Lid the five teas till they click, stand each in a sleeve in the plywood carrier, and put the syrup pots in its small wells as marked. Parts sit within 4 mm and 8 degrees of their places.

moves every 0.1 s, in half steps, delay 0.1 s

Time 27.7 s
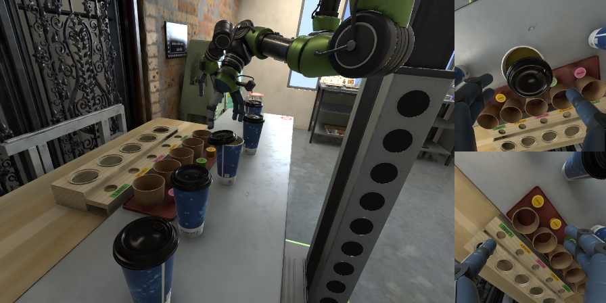C526 R485552488500600500564500423098t500441646i512557647m488556647e582499479 L502554419500600500435500424104t500562645i512440647m488440647e562498361

L486530504498500476500
L481542505498500469500
L485548504499502471500
L490548503499502480500
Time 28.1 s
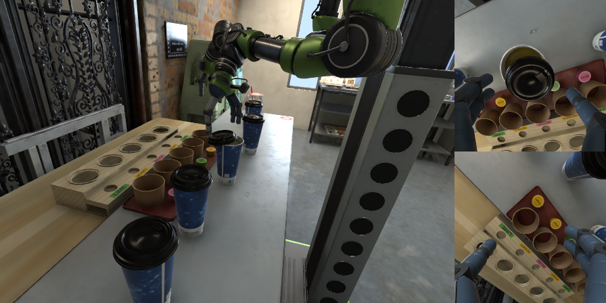C526 R485552488500600500564500423098t500441646i512557647m488556647e582499479 L501558420510599499435506424104t500562645i512440647m488440647e559499366

L500546500
L506540498
L506528498
hold
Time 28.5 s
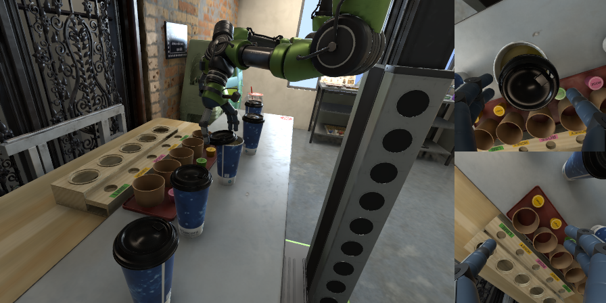C526 R485552488500600500564500423098t500441646i512557647m488556647e583499479 L499566420520598498435512425104t500562645i512440647m488440647e556499370

hold
Lt500495500i500504500m500504500
Lt500487500i500512500m500511500
Lt500487500i500512500m500512500
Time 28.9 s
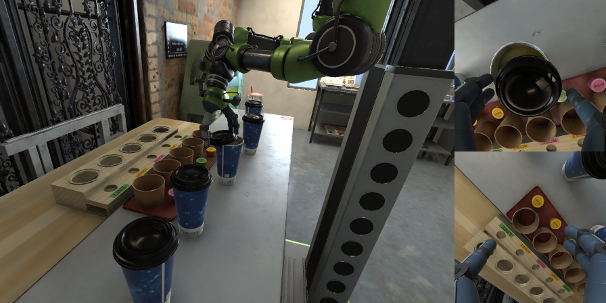C526 R485552488500600500564500423098t500441646i512557647m488556647e583499479 L500568420519598499435512425104t500561645i512440647m488440647e556499370

Lt500499500i500501500m500500499
Lt500487501i500508501m500508501
Lt500473499i500519501m500519501
Lt500463495i500528499m500528499
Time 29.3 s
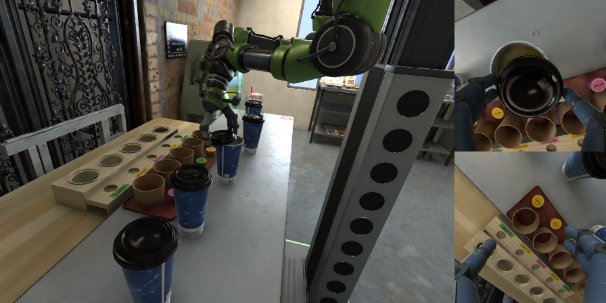C526 R485552488500600500564500423098t500441646i512557647m488556647e583499479 L500568420519598499435512425091t500554645i512446647m488446646e556499370

Li500529499m500529499
Lt500464494i500532497m500532497
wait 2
L504492499501500504500
L508486500501500510500
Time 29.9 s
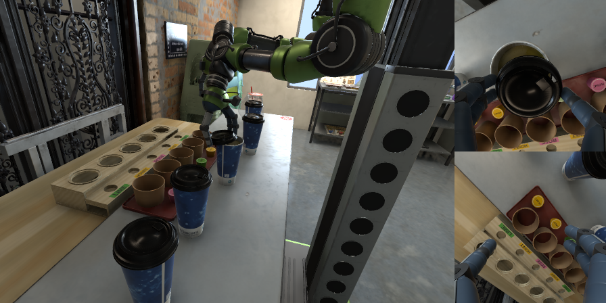C526 R485552488500600500564500423098t500441646i512557647m488556647e583499479 L500568420519598499435512425088t500552645i512446647m488447647e556499370

L524484498501500520500
L538486496501500529500
L542492495501500529500
L536494497502500522500
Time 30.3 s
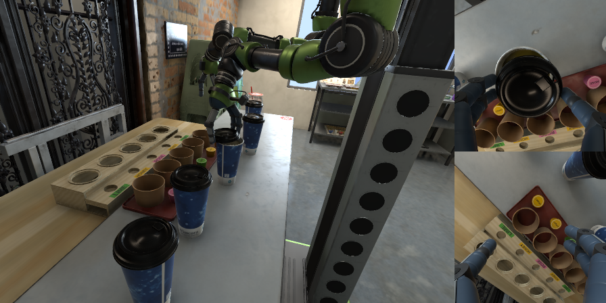C526 R485552488500600500564500423098t500441646i512557647m488556647e583499479 L503565420508600499434505425088t500552645i512446647m488447647e559498365

R502498499 L522502498502500514500
L512510499
L504518499
L502520499
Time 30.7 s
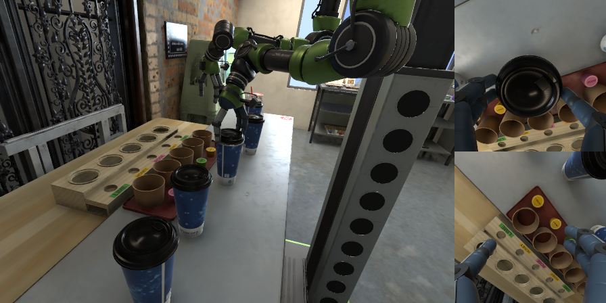C526 R485552488500600500564500423098t500441646i512557647m488556647e582499479 L506566420500600500434500425088t500552645i512446647m488447647e561498360

L502522499
L502520499
L502520499
L501522498
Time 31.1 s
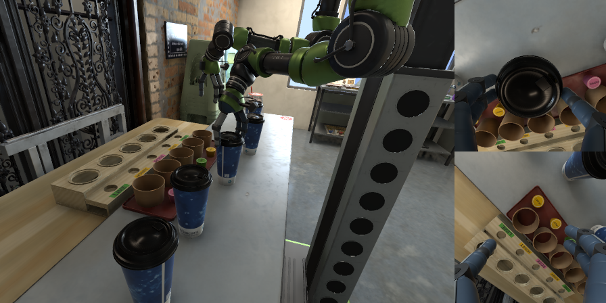C526 R485552488500600500564500423098t500441646i512557647m488556647e582499479 L506569420500600500434500425088t500552645i512446646m488447646e561498360

L501522498
Lt500462494i500530498m500529498
L501512498
L501504498
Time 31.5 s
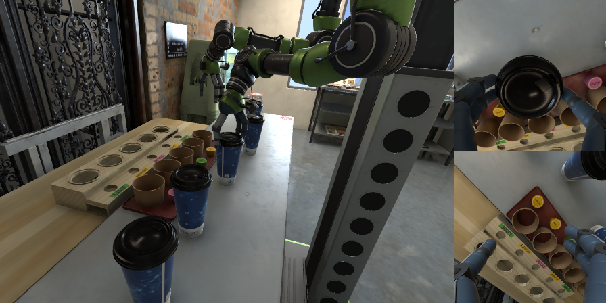C526 R485552488500600500564500423098t500441646i512557647m488556647e582499479 L506569420500600500434500425088t500552644i512446646m488447646e561498360

L502496499
L502492499
L502490499
L502492499
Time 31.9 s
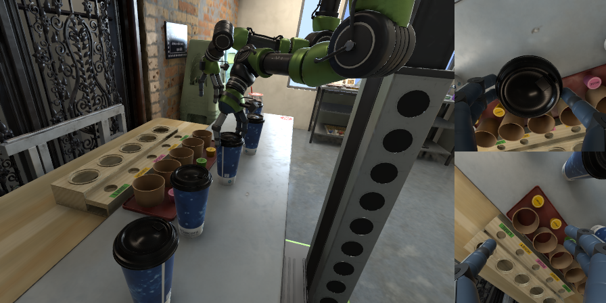C526 R485552488500600500564500423098t500441646i512557647m488556647e582499479 L506569420501600500434500425088t500552644i512446646m488447646e561498360

hold
hold
hold
hold
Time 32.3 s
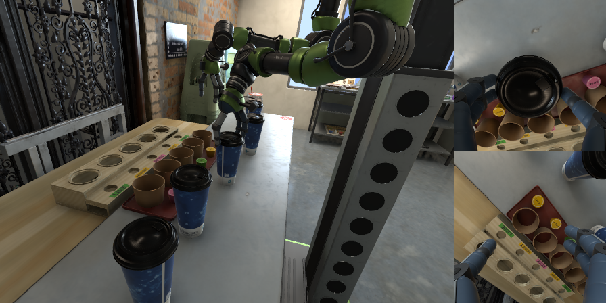C526 R485552488500600500564500423098t500441646i512557647m488556647e583499479 L506568420500600500434500425088t500552644i512446646m488447646e561498360

L502500499
L502504499t500472498i500523500m500523500
Lt500490501i500508501m500508501
Lt500501500i500499500m500499500
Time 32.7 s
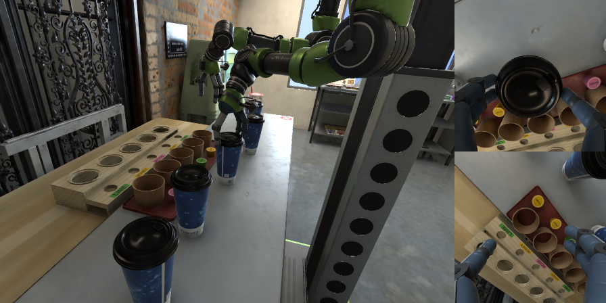C526 R485552488500600500564500423098t500441646i512557647m488556647e583499479 L506569420500600500434500425088t500552644i512446646m488446646e561498360

Lt500502500i500498500m500498500
Lt500502500i500497500m500497500
Lt500503500i500496500m500496500
Lt500509500i500494500m500494500
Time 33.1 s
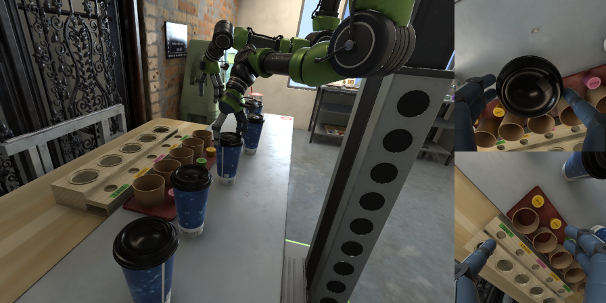C526 R485552488500600500564500423098t500441646i512557647m488556647e583499479 L506569420500600500434500425094t500555644i512444646m488444646e561498360

Lt500508501i500497500m500497500
Lt500504501
Lt500499501
L502498499i500501500
L502484499
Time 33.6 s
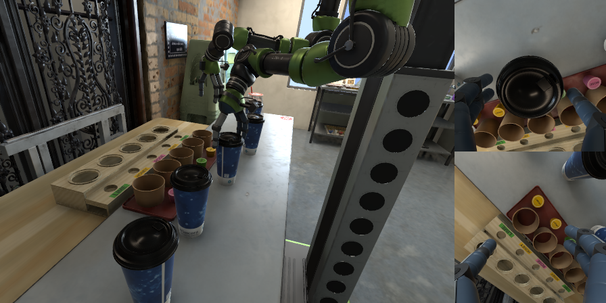C526 R485552488500600500564500423098t500441646i512557647m488556647e583499479 L507569420500600500434500425105t500562646i512439646m488440647e561498360

R500500500 L500468500
R498500501500498500500 L491440498500502500500
R496498501 L476420496500508500500t500497500i500503500m500503500
R492498500500496500500 L444426492500520500500t500492501i500507501m500507501
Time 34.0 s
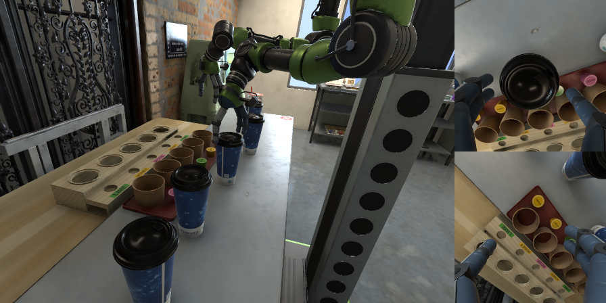C526 R485552488500600500564500423098t500441646i512557647m488556647e582499479 L506563420500600500434500425104t500561646i512440646m488440647e562498360

R490498501500494500500 L410446488500534500500t500498500i500502500m500503500
R488498501500494500500 L384470485500542500500t500491501i500508501m500508501
R486498504500494500500 L371480482501548502500t500501500i500499500m500499500
R486496504500494500500 L367486481501550502500t500502499
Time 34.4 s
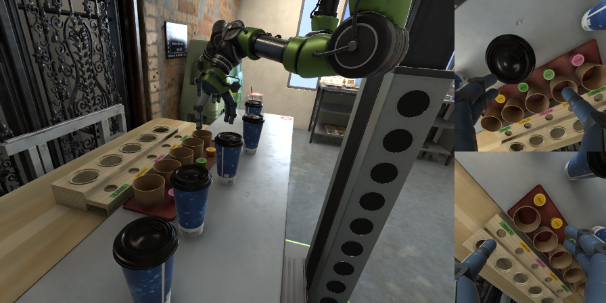C526 R483552488500600500566500425098t500441646i512557647m488556647e581499479 L492555418501600500422501438090t500554647i512447647m488447647e562498363

R486496504501494502500 L365486482501550504500
R490498501501494502500 L369486482501548504500
R492498500 L376488483501546504500t500501500
R496498499500496500500 L399490485499536504500
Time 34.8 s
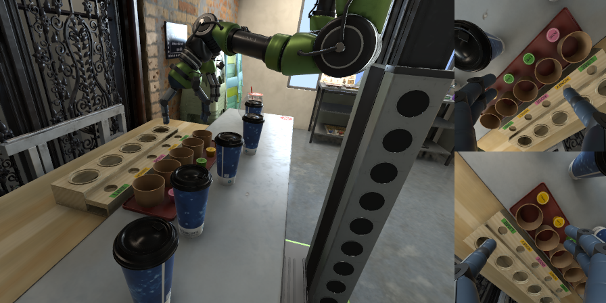C526 R480552489500600500569500427098t500441646i512557647m488556647e579499479 L471553415501600500408501461096t500558645i512444647m488444647e557499370

R498498501 L427492490499528504500
L457494495
L481496497501508502500
hold
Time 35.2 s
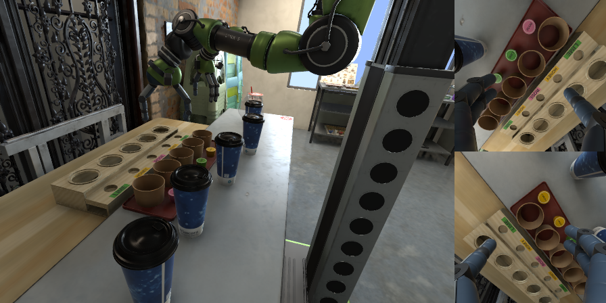C526 R480552489500600500569500428098t500441646i512557647m488556647e579499479 L459552414500600500403500475097t500558646i512444647m488444647e551499374

hold
hold
hold
R502504499 L502504501
R502514499e498514501 L502514501e498514501
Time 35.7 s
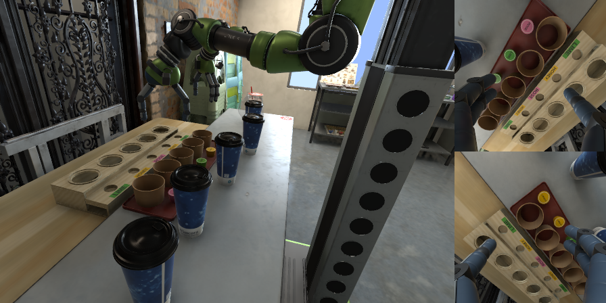C526 R480552489500600500570500428098t500441646i512557647m488556647e579499479 L458552413500600500403500475097t500558646i512444647m488444647e550499374

R502530499e498530501 L502530499e498530501
R502546499e498546501 L502546499e498546501
R502562499e498554501 L502562499e498554501
R502564499e498556501 L502566499e498556501
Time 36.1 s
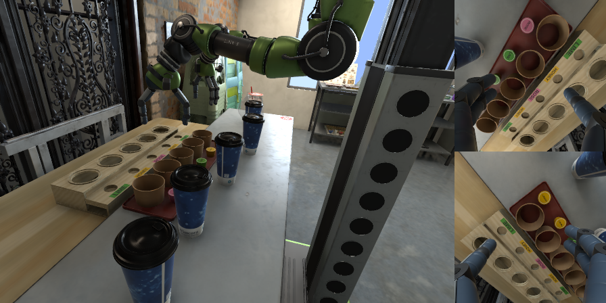C526 R480556489500600500570500428098t500441646i512557647m488556647e579502479 L458556414500600500403500475097t500558646i512444647m488444647e550502374

R502562499e498556501 L502562499e498556501
R502556499e498556501 L502556499e498556501
R502556499e498556501 L502554499e498556501
R502552499e498556501 L502554499e498556501
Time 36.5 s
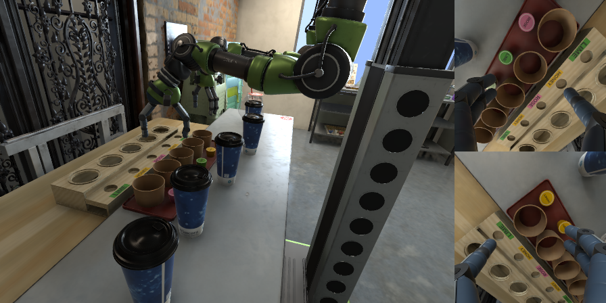C526 R480565489500600500569500428098t500441646i512557647m488556647e579511479 L458565414500600500403500475097t500558646i512444647m488444647e550511374

R502554499e498556501 L502554499e498556501
R502552499e498556501 L502554499e498556501
R502552499e498556501 L502552499e498556501
R502542499e498556501 L502542499e498556501
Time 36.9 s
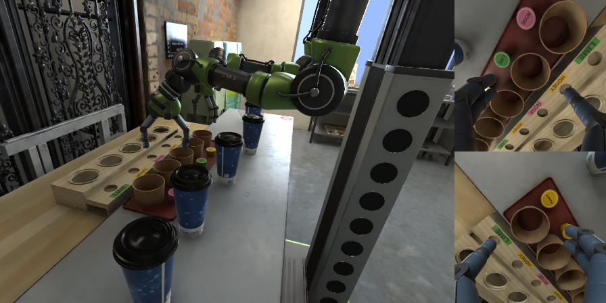C526 R480575489500600500570500428098t500441646i512557647m488556647e579520479 L458575414500600500403500475097t500558646i512444647m488444647e550520374

R502528499e498542501 L502528499e498542501
hold
hold
L502500499
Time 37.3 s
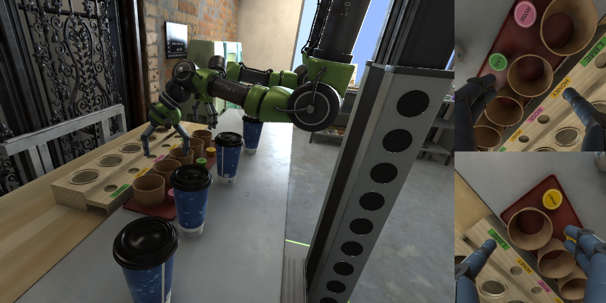C526 R480580489500600500570500428098t500441646i512557647m488556647e579527479 L458580414500600500403500475097t500558646i512444647m488444647e550527374

hold
hold
R499514498 L502514499
R497532497500498500500 L500530500
R495550497 L499550498
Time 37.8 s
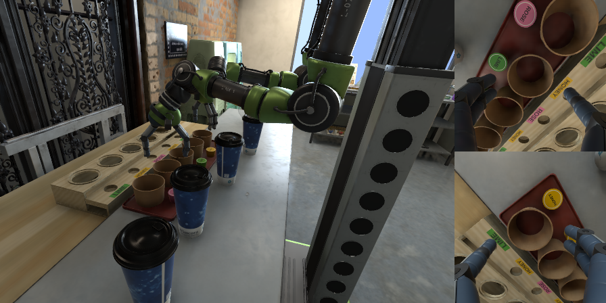C526 R480581489500600500570500428098t500441646i512557647m488556647e579528479 L458581414500600500403500475097t500558646i512444647m488444647e550527374

R495560497 L499560498500498500500
R498558499 L499558498
R500550500 L502550499
R502532499 L502532499
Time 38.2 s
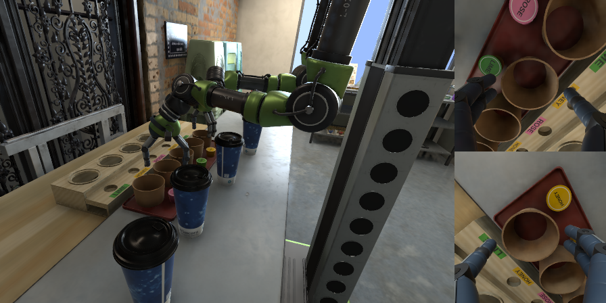C526 R479591489500600500570500429098t500441646i512557647m488556647e577527479 L458590413500600500403500475097t500558646i512444647m488444647e550527375

hold
R502506499 L502506499
Rt500503500i500496500m500496500 Lt500496500i500503500m500503500
Rt500511500i500489500m500489500 Lt500488500i500511500m500511500
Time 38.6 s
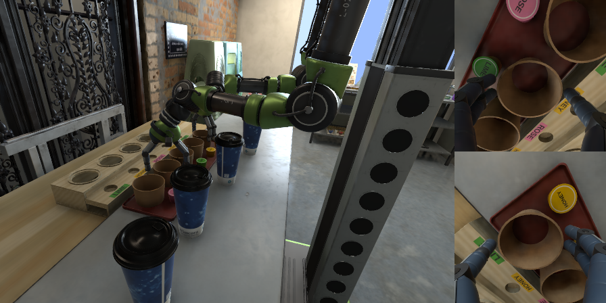C526 R479594489500600500570500429098t500442646i512557647m488556647e577527479 L458594413500600500403500475097t500558646i512444647m488444647e550527375

Ri500489500m500489500 Li500511500
Rt500509500i500496500m500496500 Lt500499500i500501500m500501500
Rt500500499 Lt500496500i500502500m500501500
Rt500504500i500496500m500496500 Lt500491500i500506500m500505500
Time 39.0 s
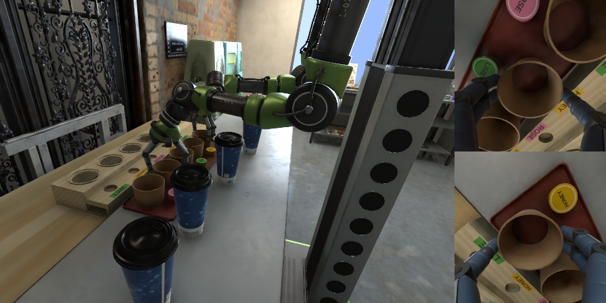C526 R479594489500600500570500429082t500450646i512549647m488549647e577527479 L458594413500600500403500475084t500551646i512450647m488450647e550527375

Rt500508500i500492500m500492500 Lt500489500i500508500m500508500
Rt500511500i500490500m500491500 Li500508500
Lt500489500i500511500m500510500
Rt500512500i500490500m500490500 Lm500510500
Li500511500
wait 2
R502484499 L502484499
R500466500 L498466501
